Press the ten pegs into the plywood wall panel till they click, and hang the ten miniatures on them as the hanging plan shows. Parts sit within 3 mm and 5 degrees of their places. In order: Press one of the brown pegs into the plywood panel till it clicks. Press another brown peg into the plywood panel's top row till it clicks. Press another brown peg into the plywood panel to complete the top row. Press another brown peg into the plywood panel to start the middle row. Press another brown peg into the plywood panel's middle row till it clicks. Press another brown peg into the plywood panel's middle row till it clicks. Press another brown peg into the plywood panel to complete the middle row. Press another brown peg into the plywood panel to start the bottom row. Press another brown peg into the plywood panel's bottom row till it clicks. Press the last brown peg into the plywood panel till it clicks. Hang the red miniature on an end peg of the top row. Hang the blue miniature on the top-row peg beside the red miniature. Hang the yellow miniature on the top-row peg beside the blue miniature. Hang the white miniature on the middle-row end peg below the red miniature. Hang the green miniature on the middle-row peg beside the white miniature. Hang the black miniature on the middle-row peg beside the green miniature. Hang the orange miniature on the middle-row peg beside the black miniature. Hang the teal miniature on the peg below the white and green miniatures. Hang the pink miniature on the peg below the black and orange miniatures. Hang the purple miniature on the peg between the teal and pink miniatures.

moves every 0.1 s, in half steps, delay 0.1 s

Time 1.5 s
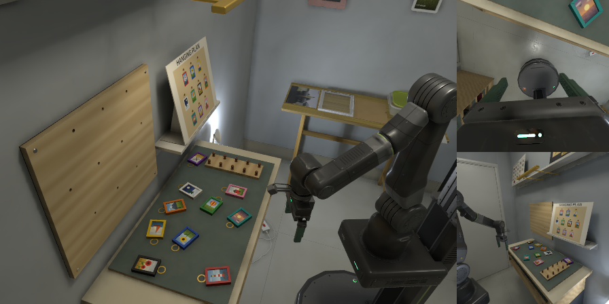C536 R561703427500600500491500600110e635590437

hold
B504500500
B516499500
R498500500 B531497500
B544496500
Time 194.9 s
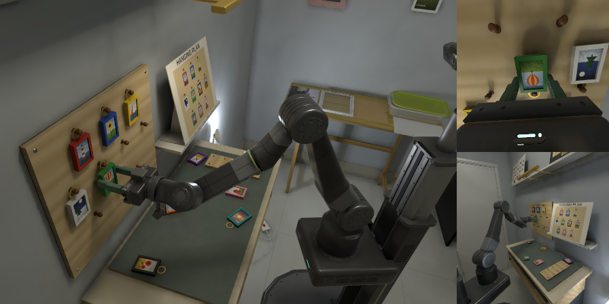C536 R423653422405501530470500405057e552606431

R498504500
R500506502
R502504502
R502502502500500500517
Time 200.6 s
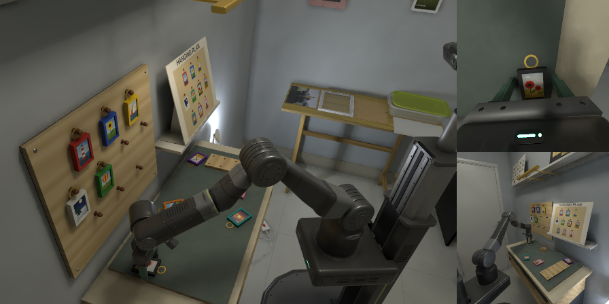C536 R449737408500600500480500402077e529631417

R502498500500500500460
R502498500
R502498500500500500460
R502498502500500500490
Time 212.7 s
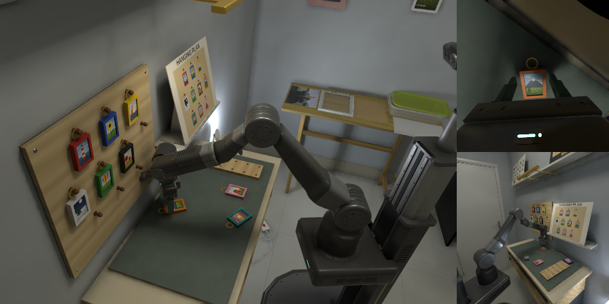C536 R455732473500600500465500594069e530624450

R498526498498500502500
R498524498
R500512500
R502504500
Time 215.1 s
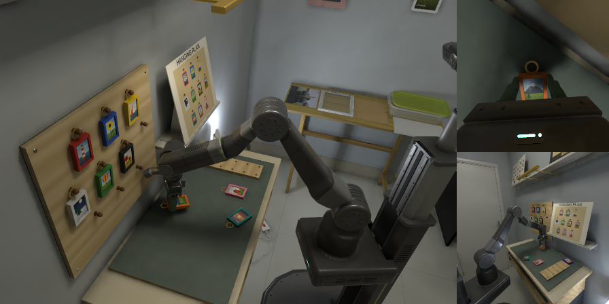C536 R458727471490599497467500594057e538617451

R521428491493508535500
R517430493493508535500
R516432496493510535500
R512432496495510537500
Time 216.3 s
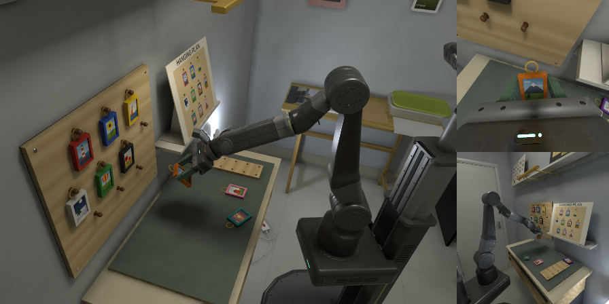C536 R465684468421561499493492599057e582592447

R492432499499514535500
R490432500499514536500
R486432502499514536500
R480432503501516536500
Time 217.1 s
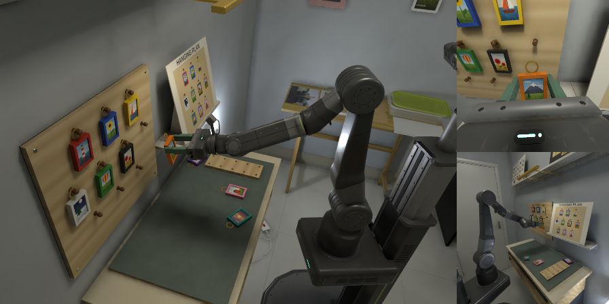C536 R457656470403515519519496598057e587590445

R454474515499514520500
R461486512500510514500
R473494508
R484498504
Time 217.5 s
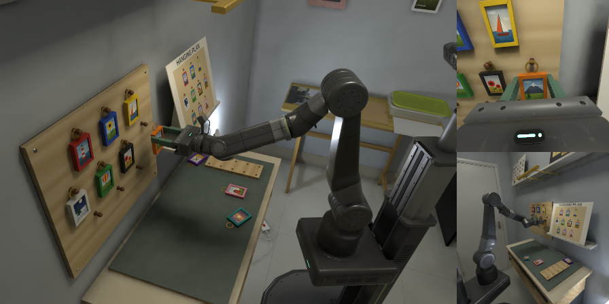C536 R448650473404500529529499596057e577593444

R496498503
hold
hold
hold
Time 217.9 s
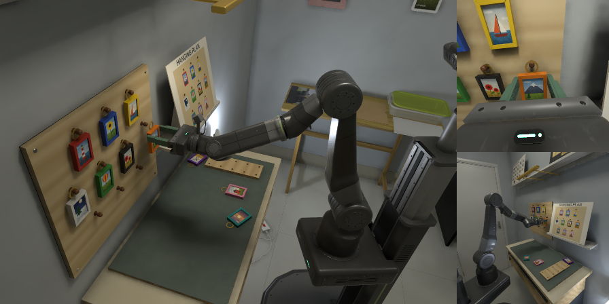C536 R445650473404499529529500596057e575594444

R488498502500502502500
R477498506501504504500
R473500506
R477498508
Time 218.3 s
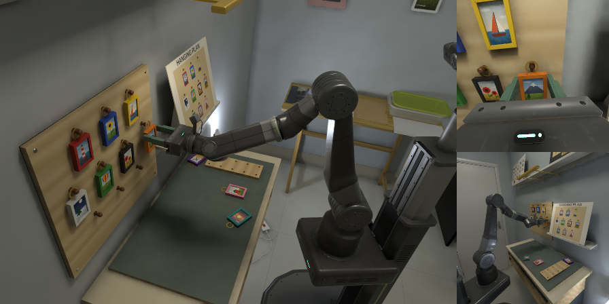C536 R442650474405498531531500595057e573595444

R485500506
R492500503
R500504502
R502506500
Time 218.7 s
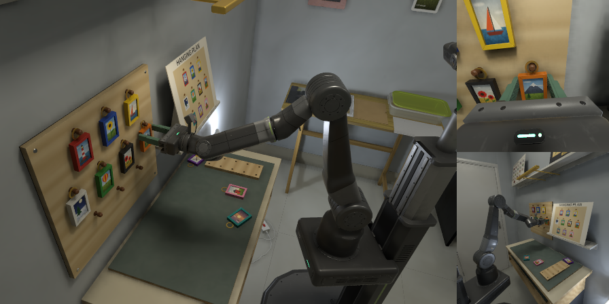C536 R438651475405498531531500595057e569596444

R502506500
R502502500500500500512
hold
hold
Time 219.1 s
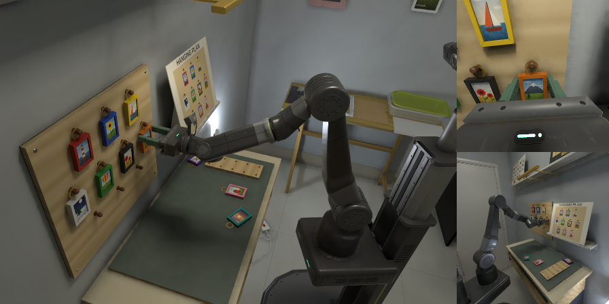C536 R438652475405498531531500595057e568596444

hold
hold
hold
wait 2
R521500493500500500508
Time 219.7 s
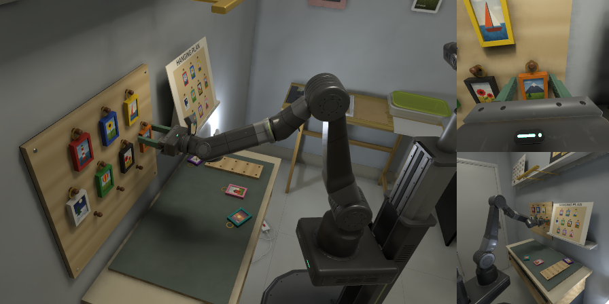C536 R438652475405498531531500595069e568596444

R541502488500500498500
R558510485502494490500
R568524484507488481500
R575540485508484473500
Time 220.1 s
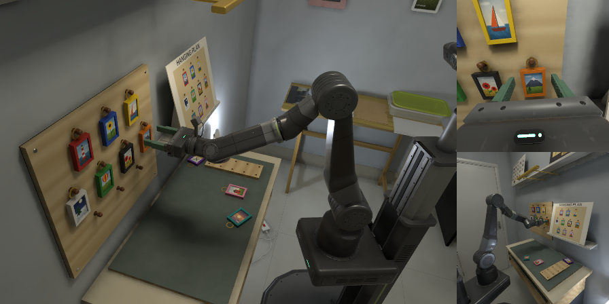C536 R445653473404501529529498596077e574594444

R577552486509484468500
R575556489509482468500
R573558489511482468500
R569558490511482466500
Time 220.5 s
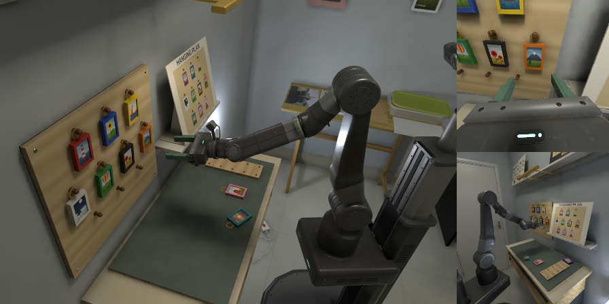C536 R461663470404520518516487598077e587590445

R567558490509484466500
R563558490509484466500
R561558491509482466500
R560558493509482466500
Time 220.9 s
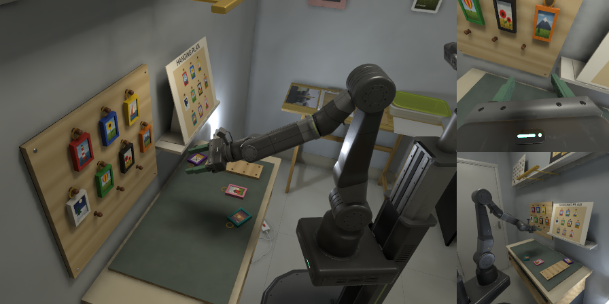C536 R476676468410542509499477597077e596589445

R560556493509484466500
R558556493509484466500
R556556494509484466500
R554556494509482466500
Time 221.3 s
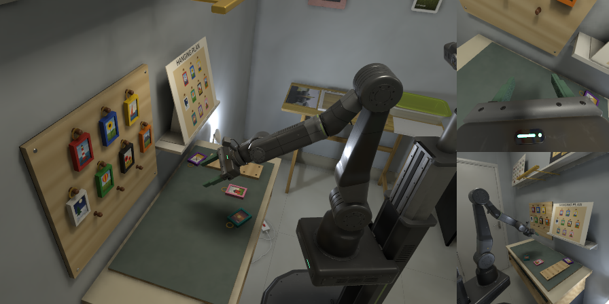C536 R488688466422563502480473594077e599588445

R554556494509482464500
R551554492509484464500
R549554493509484464500
R547554493507484467500
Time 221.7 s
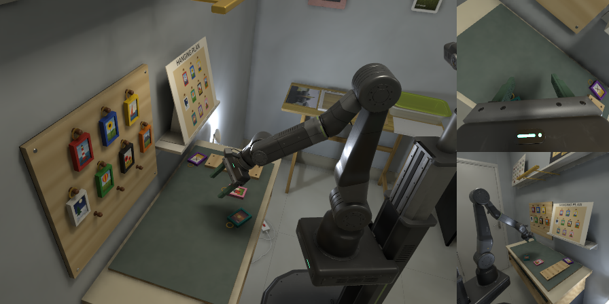C536 R499700465440580498462474589077e598588445

R547554493507484467500
R545554493507484465500
R544554495507486465500
R542556496507486465500
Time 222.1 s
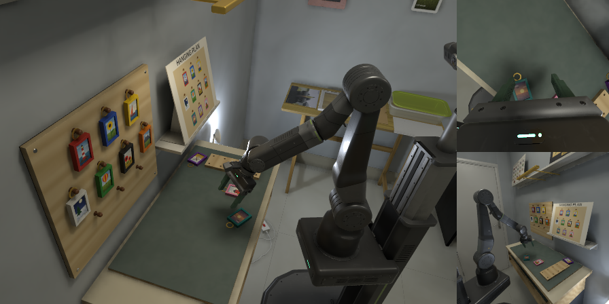C536 R509712463463593497446481582077e591589446

R542556494507486465500
R536552495505486467500
R528546496504488473500
R518540497503492479500
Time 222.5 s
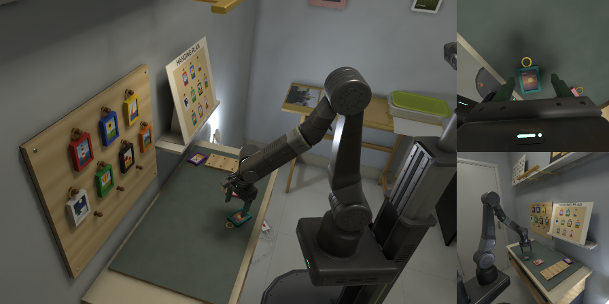C536 R518724462488599498434493575077e579592445

R510532499502494486500
R504522499501496492500
R504514499
R502508500
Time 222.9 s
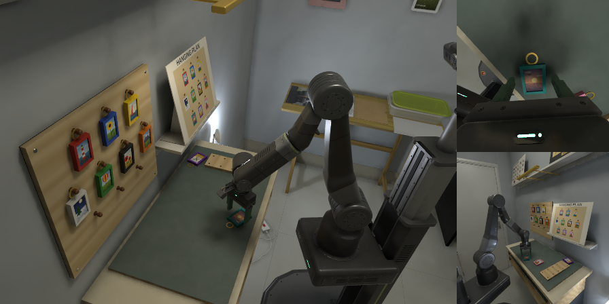C536 R520731462500600500430500572077e570596445

R502502500
hold
hold
R500514500502502500500
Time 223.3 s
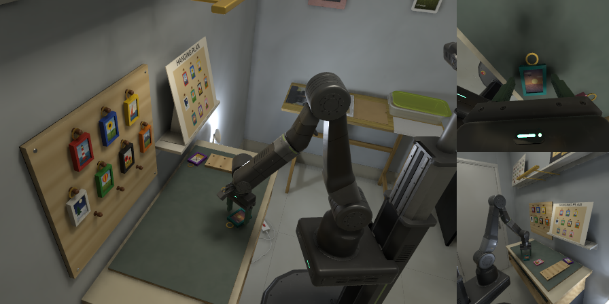C536 R520732462500600500430500571077e569596445

R498526500
R500522500
R500512502
hold
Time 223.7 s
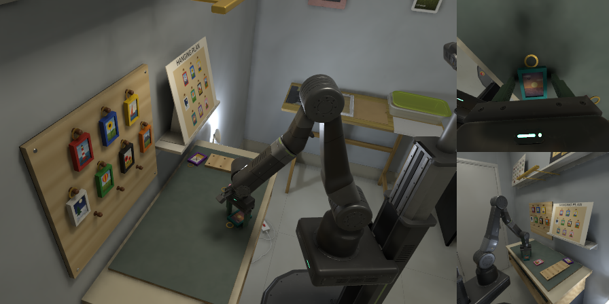C536 R520736462500600500431500572077e565598445

hold
R502498498500500500460
R502500498500500500460
R502500500500500500460
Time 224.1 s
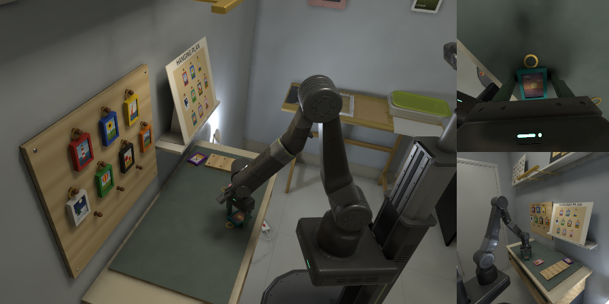C536 R520737462500600500431500572077e564598445

hold
R500498500500500500460
R500498500500500500490
R502500500500500500490
